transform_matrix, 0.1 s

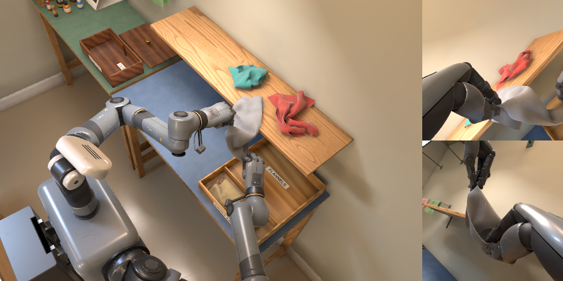R 597 -10 1144, 37 77 -52, 47 33 82, 0, tips 14 40 123, 24 48 124, 6 50 126, -13 47 121. L 580 85 1270, 52 13 -85, -85 13 -51, 0, tips 13 -37 124, 24 -50 125, 6 -51 125, -13 -47 121. Base. Camera 52 -475 2259, 36 44 -82, 82 -57 5
right matrix: -0.798 0.472 0.374 0.597 0.552 0.327 0.767 -0.010 0.240 0.819 -0.521 1.144; gripper: 0.000; thumb: 0.014 0.040 0.123; index: 0.024 0.048 0.124; middle: 0.006 0.050 0.126; ring: -0.013 0.047 0.121
left matrix: -0.048 -0.853 0.520 0.580 -0.983 0.131 0.126 0.085 -0.175 -0.505 -0.845 1.270; gripper: 0.000; thumb: 0.013 -0.037 0.124; index: 0.024 -0.050 0.125; middle: 0.006 -0.051 0.125; ring: -0.013 -0.047 0.121
base: 0.000 0.000 0.000

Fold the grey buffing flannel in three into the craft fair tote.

right matrix: -0.829 0.425 0.363 0.596 0.543 0.461 0.701 -0.020 0.131 0.779 -0.613 1.148; thumb: 0.021 0.071 0.107; index: 0.022 0.029 0.114; middle: 0.006 0.038 0.118
left matrix: -0.047 -0.850 0.524 0.578 -0.986 0.123 0.110 0.082 -0.158 -0.512 -0.844 1.267; thumb: 0.020 -0.066 0.112; index: 0.022 -0.032 0.117; middle: 0.006 -0.043 0.121; ring: -0.012 -0.048 0.121
